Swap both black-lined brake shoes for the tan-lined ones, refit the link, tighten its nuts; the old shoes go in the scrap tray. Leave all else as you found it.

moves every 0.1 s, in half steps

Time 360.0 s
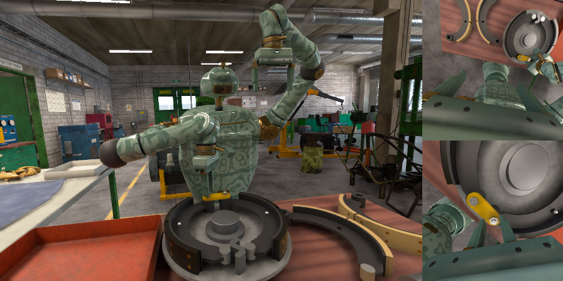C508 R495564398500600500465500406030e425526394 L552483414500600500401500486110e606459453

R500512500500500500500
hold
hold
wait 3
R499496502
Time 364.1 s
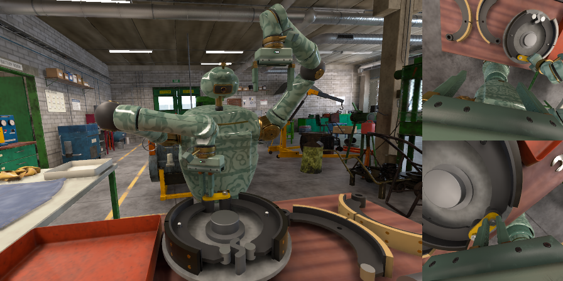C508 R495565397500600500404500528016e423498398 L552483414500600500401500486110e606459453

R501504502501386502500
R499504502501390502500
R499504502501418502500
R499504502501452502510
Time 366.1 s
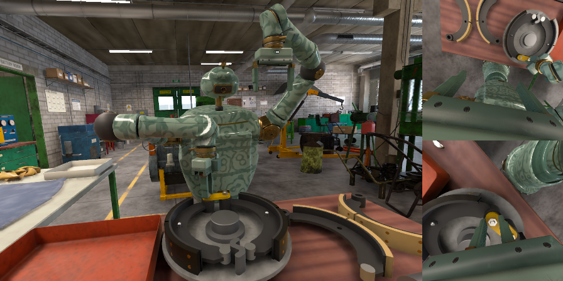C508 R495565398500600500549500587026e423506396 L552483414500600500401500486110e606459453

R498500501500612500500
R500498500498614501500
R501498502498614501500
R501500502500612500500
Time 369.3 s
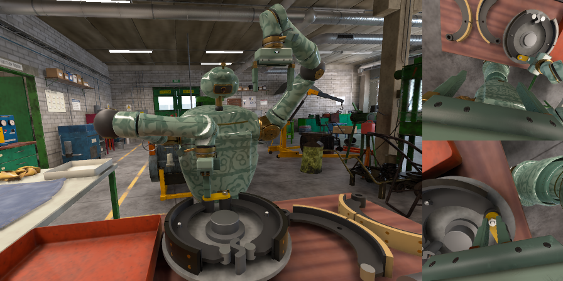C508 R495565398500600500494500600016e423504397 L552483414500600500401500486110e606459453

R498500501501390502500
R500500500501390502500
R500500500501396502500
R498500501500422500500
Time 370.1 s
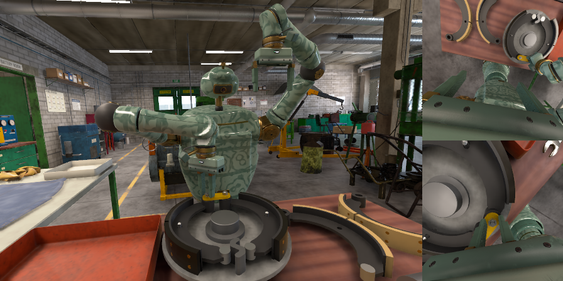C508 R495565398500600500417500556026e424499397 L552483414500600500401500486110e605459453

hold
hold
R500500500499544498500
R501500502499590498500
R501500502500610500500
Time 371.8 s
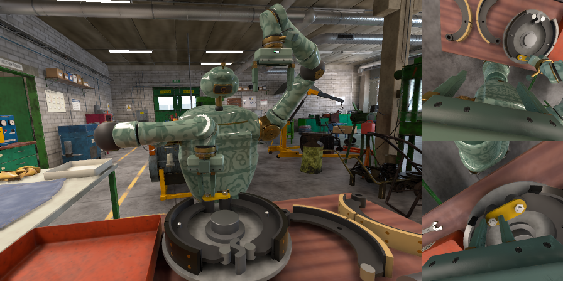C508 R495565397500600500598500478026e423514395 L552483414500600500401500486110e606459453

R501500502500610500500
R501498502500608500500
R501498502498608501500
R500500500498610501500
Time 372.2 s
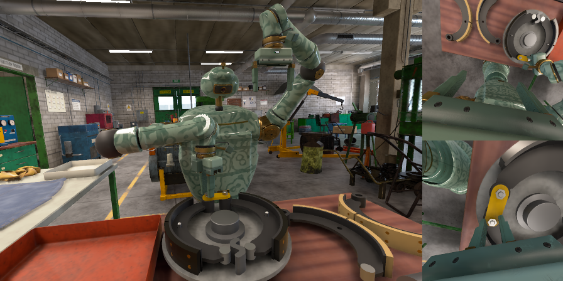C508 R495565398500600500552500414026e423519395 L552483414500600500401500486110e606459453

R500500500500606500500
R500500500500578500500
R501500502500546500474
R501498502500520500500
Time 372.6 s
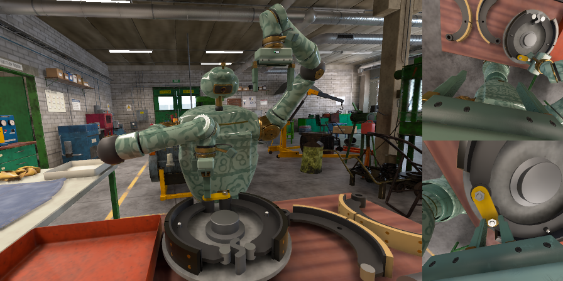C508 R495565398500600500496500400017e424524394 L552483414500600500401500486110e606459453

R500498500500500500500
R500498500500454500500
R500498500500410500500
R500498500500390500500
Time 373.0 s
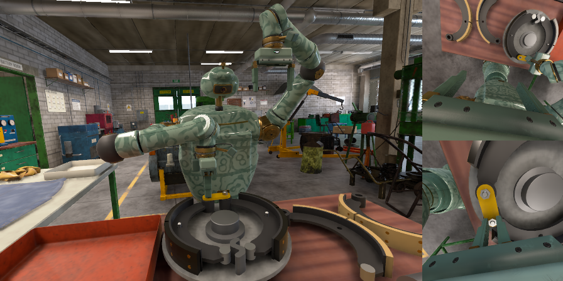C508 R495565398500600500526500403017e424521394 L552483414500600500401500486110e606459453

R500498500500388500500
R500498500500386500500
R500498500500386500500
R500498500500386500500
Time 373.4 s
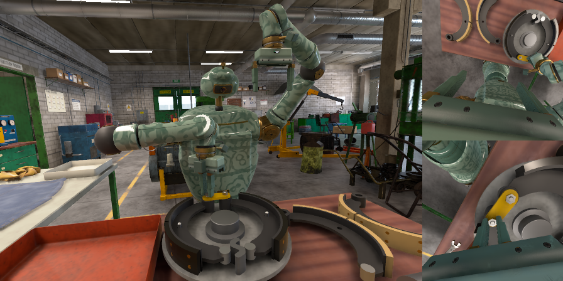C508 R495565398500600500589500454017e423515395 L552483414500600500401500486110e605459453

R500498500501388502500
R500498500501388502500
R500498500500386500500
R500498500498386501500
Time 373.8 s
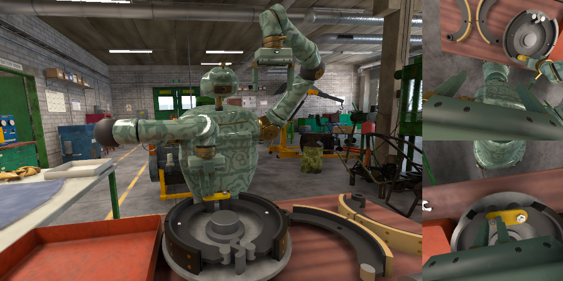C508 R495565398500600500594500535017e423510396 L552483414500600500401500486110e606459453

R500498500498386501500
R500498500500386500500
R500498500500388500500
R500498500500388500500
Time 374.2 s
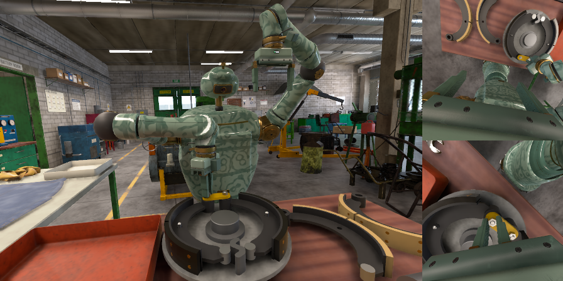C508 R495565398500600500536500593017e423505396 L552483414500600500401500486110e606459453

R500498500500386500500
R500498500500386500500
R500498500500388500500
R500498500500388500500
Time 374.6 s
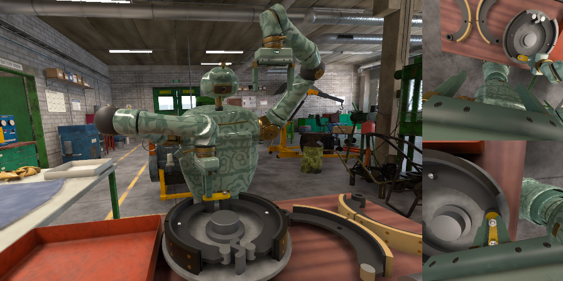C508 R495565398500600500455500589017e423501397 L552483414500600500401500486110e606459453

R498498501500386500500
R498498501501386502500
R498498501501386502500
R498498501501386502500
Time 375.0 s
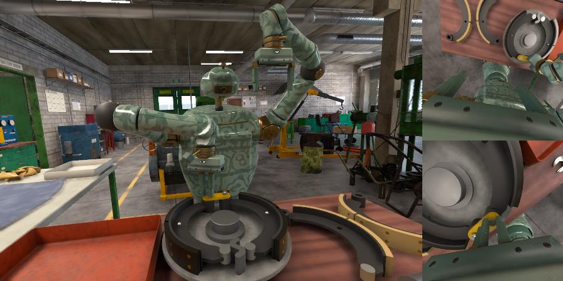C508 R495565398501600500403501526017e423498398 L552483414500600500401500486110e606459453

R498498501499392502500
R498498501499412502500
R498498501501436502510
R498498501501464502509
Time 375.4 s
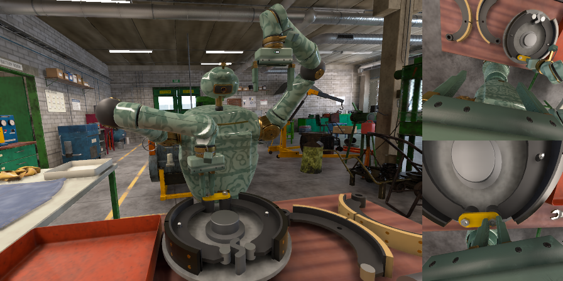C508 R495565398501600500408501462017e424495398 L552483414500600500401500486110e606459453

hold
R500500500498498501500
hold
hold
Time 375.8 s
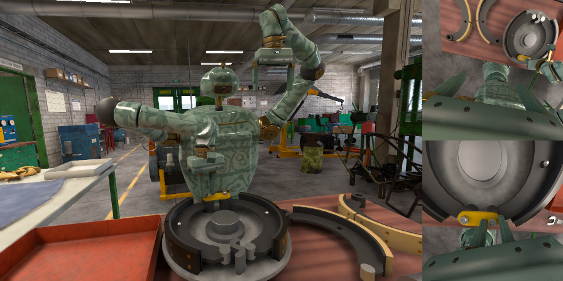C508 R495565398500600500410500456026e424495399 L552483414500600500401500486110e605459453

hold
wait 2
R501498502500546500500
R501498502500594500500
R500500500500612500500
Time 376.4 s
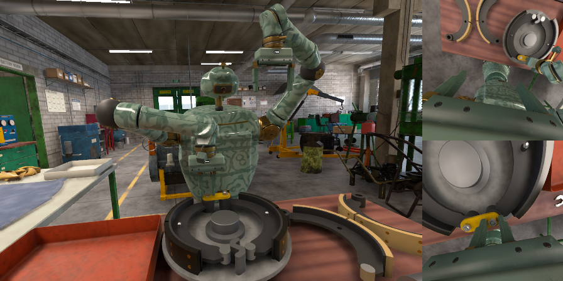C508 R495564398500600500400500498026e424496398 L552483414500600500401500486110e606459453

R498500501500612500500
R499500502499614498500
R501498502498614499500
R501498502498614501500
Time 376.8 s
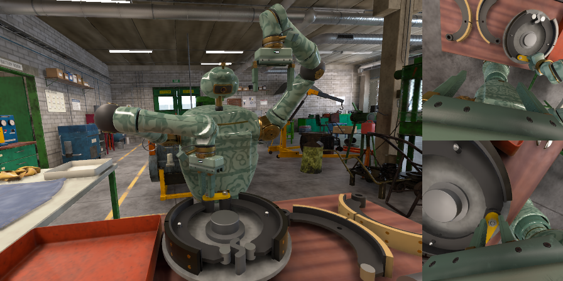C508 R495564398500600499432501573026e423499397 L552483414500600500401500486110e606459453

R501500502500614500500
R500500500499612498500
R500498500499612498500
R501500502500614500500
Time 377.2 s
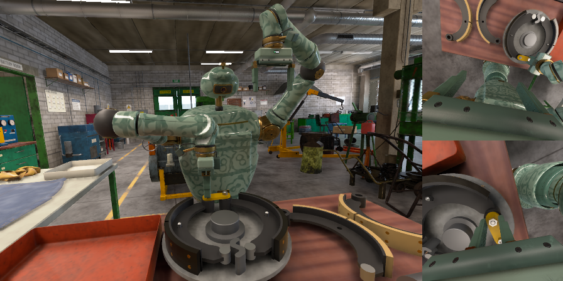C508 R495564398500600500509500600026e423503397 L552483414500600500401500486110e606459453

R501500502500614500500
R500498500498614501500
R498500501500612500500e499512498
R501500502500612500500
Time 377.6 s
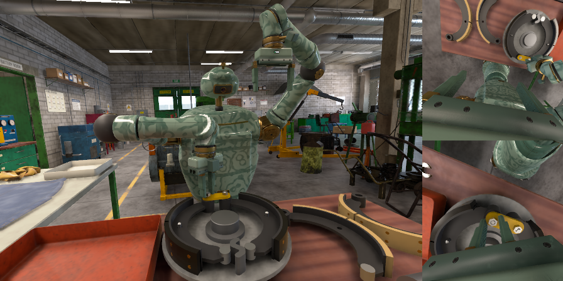C508 R495565398500600500580500560026e423507396 L552483414500600500401500486110e605459453

R501500502500614500500
R501498502498614501500
R500498500498614501500
R501500502499612498500
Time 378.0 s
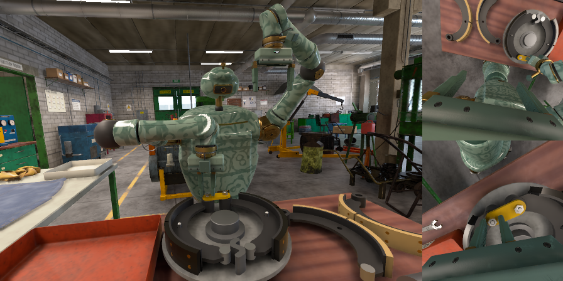C508 R495564398500600500598500481026e423511395 L552483414500600500401500486110e605459453

R501500502499612498500
R500500500500614500500
R500498500500614500500
R501498502500614500500
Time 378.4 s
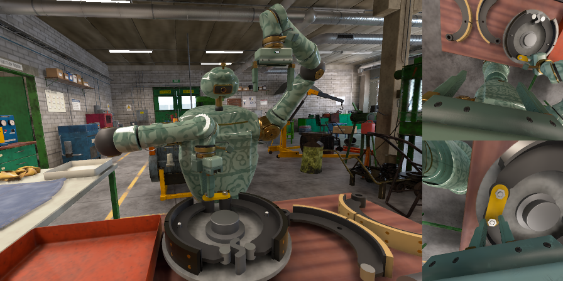C508 R495564398500600500551500414026e423517395 L552483414500600500401500486110e605459453

R499500502500608500500
R501500502500588500500
R500500500500564500474
R500500500500536500500
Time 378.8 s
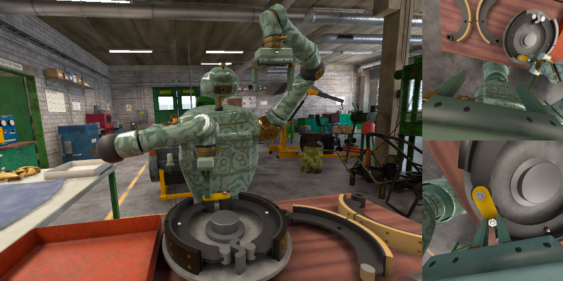C508 R495565398500600500495500400017e424522394 L552483414500600500401500486110e605459453

R500498500500506500500
R500498500500456500500
R500498500500410500500
R500498500500388500500
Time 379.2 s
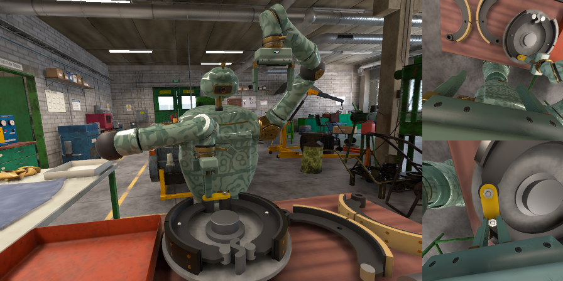C508 R495565398500600500535500406017e423520394 L552483414500600500401500486110e605459453

R500498500500386500500
R500498500501386502500
R500498500501386502500
R500498500500386500500
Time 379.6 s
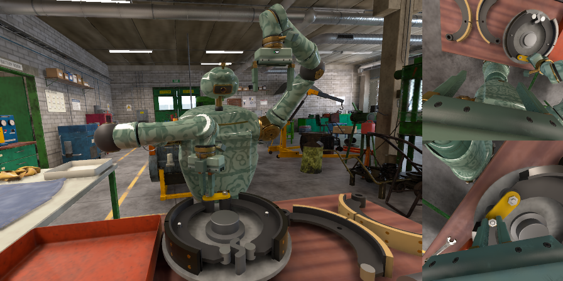C508 R495564398500600500593500464017e423514395 L552483414500600500401500486110e605459453

R500498500498388501500
R500500500498388501500
R500500500501386502500
R500500500501386502500
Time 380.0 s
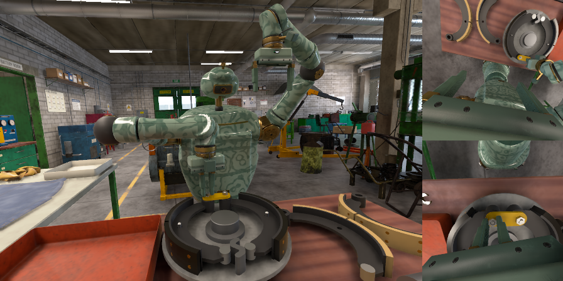C508 R495564398500600500589500545017e423509396 L552483414500600500401500486110e605459453

R500500500500386500500
R500500500500386500500
R500500500498386501500
R500500500500388500500
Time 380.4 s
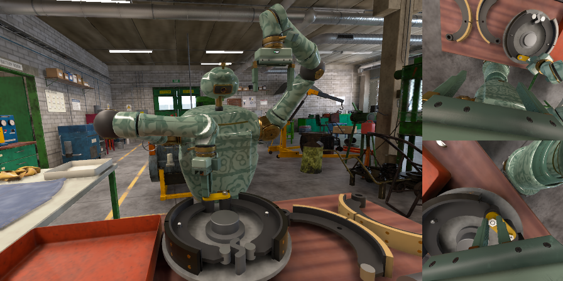C508 R495564398500600500526500597017e423504396 L552483414500600500401500486110e605459453

R500500500500388500500
R500500500500386500500
R500500500500386500500
R500500500500386500500
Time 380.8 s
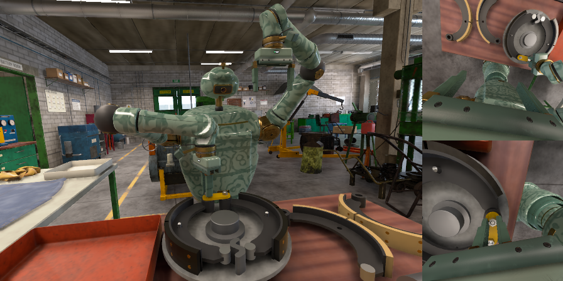C508 R495564398500600500446500584017e423500397 L552483414500600500401500486110e605459453

R500500500500386500500
R500500500500386500500
R500500500501388502500
R498500501501388502500
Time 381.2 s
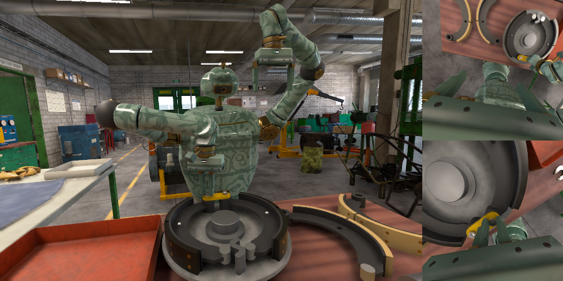C508 R495564398500600500401500516017e424497398 L552483414500600500401500486110e605459453

R498500501501390502500
R498500501501410502500
R498500501501436502510
R498500501501466502509
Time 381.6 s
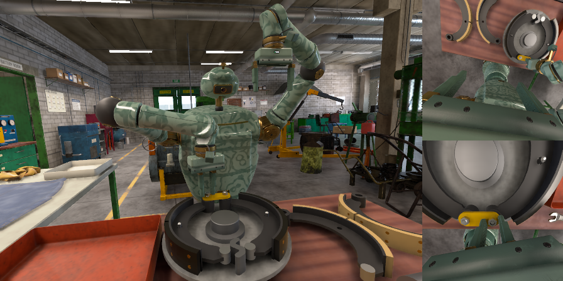C508 R495564398500600500409500459027e424495399 L552483414500600500401500486110e605459453

R500500500500488500500
hold
hold
R499498502
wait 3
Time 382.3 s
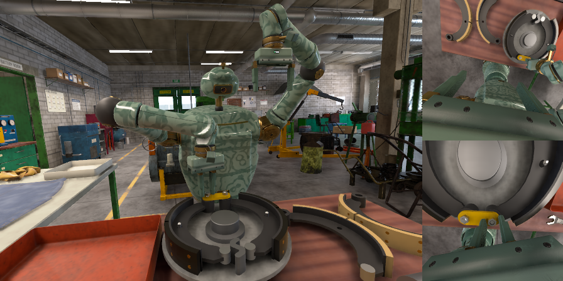C508 R495564398500600500410500457026e424495399 L552483414500600500401500486110e605459453

R500500500500546500500
R500500500498592501500
R500498500498612501500
R501498502500612500500
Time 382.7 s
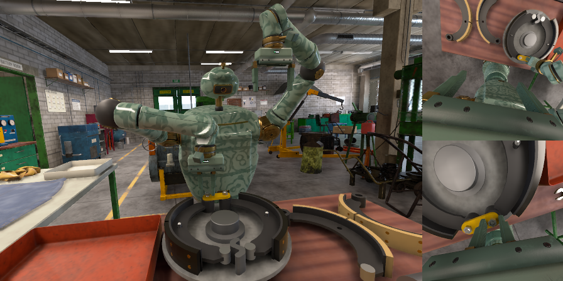C508 R495564398500600499400500509026e424496398 L552483414500600500401500486110e605459453

R501500502500614500500
R500500500499614498500
R501500502499614498500
R501498502498612501500
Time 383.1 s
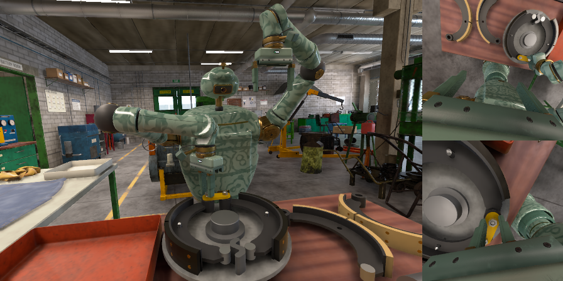C508 R495564398500600500440500580026e423500397 L552483414500600500401500486110e605459453

R501498502500612500500
R500498500499614498500
R498500501500614500500
R498500501498614501500
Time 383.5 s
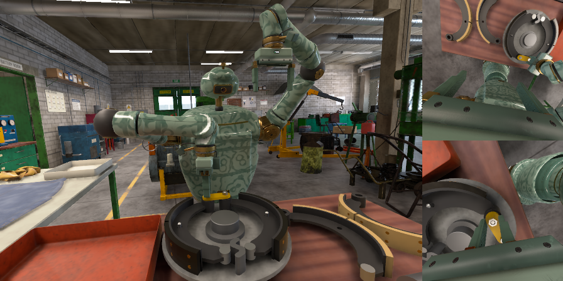C508 R495564398500600500519500598026e423504396 L552483414500600500401500486110e605459453

R501500502498612501500
R501500502500612500500
R501500502500614500500
R500498500498614501500
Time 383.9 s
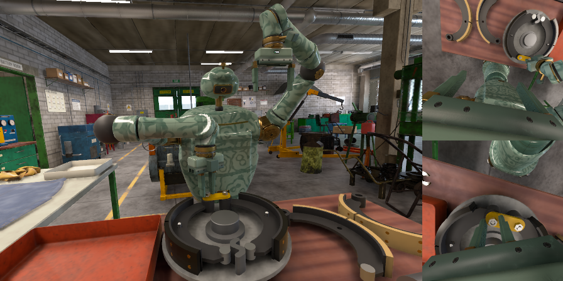C508 R495564398500600500586500551026e423508396 L552483414500600500401500486110e605459453

R501498502498612499500
R501500502499612498500
R500500500500614500500e501518498
R500500500500614500500
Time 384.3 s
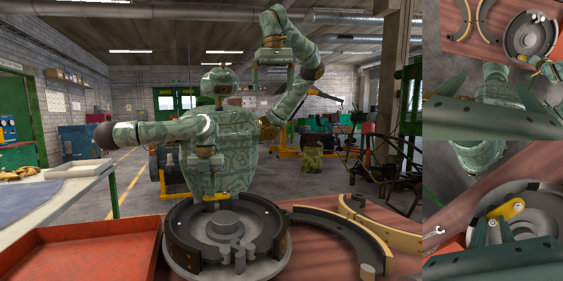C508 R495564398500600500596500471026e423513395 L552483414500600500401500486110e605459453

R501498502500614500500
R499500502500614500500
R500500500500612500500
R500500500500608500500
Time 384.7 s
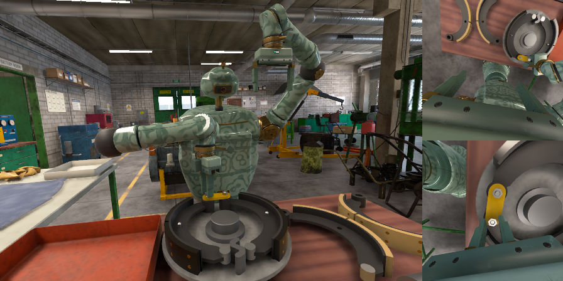C508 R495564398500600500542500409026e423518395 L552483414500600500401500486110e605459453

R501498502500590500500
R501498502500564500474
R501500502500534500500
R501500502500506500500
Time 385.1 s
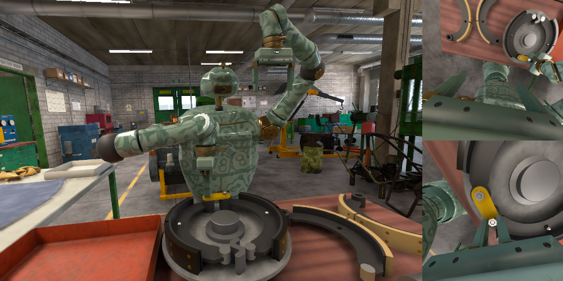C508 R495564398500600500494500400018e424522394 L552483414500600500401500486110e605459453

R500500500500456500500
R500500500500410500500
R500500500500390500500
R500500500500386500500
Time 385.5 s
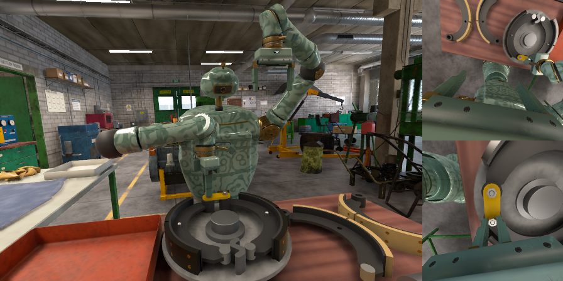C508 R495564398500600500545500411018e423518395 L552483414500600500401500486110e605459453

R500500500500386500500
R500500500500386500500
R500500500500388500500
R500500500500388500500
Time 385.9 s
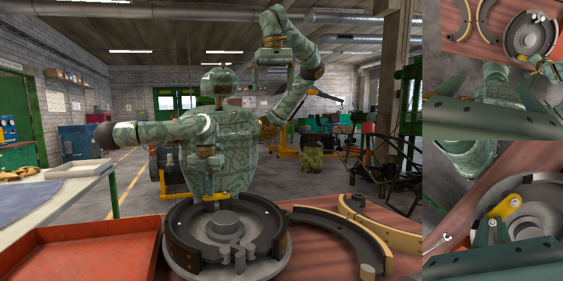C508 R495564398500600500596500473018e423512395 L552483414500600500401500486110e605459453

R500500500500386500500
R500500500500386500500
R500500500500386500500
R500500500500386500500
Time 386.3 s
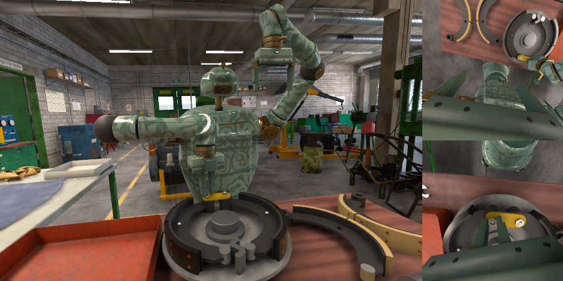C508 R495564398500600500584500554018e423507396 L552483414500600500401500486110e605459453

R500500500500388500500
R500500500500388500500
R500500500500386500500
R500500500501386502500
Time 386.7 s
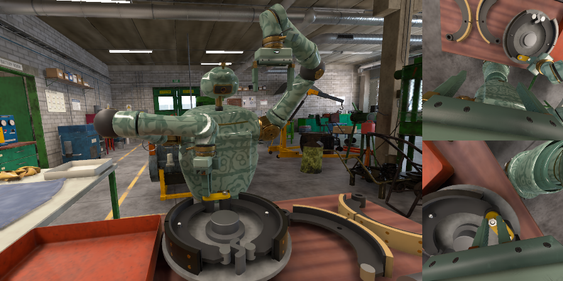C508 R495564398500600500516500599018e423503397 L552483414500600500401500486110e605459453

R500500500501386502500
R500500500500388500500
R500498500500388500500
R498498501500386500500
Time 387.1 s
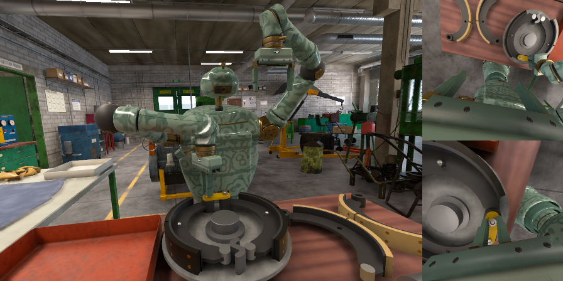C508 R495564398500600500438500578018e423499397 L552483414500600500401500486110e605459453

R498496501500386500500
R498496501501386502500
R500496500501388502500
R500494500501392502500
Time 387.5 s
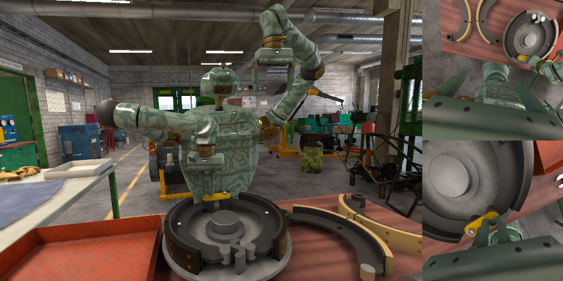C508 R495564398500600500400500506018e424496398 L552483414500600500401500486110e605459453

R498494501501410502500
R498494501501434502500
R498494501500464500500
hold
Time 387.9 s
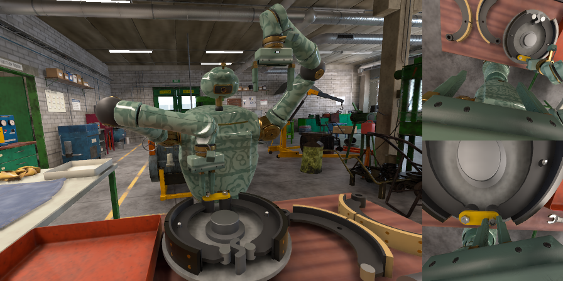C508 R495564398501600500410501457018e424494399 L552483414500600500401500486110e605459453

hold
R498496501498500501510
R498500501499508502508
R498500501501546502500
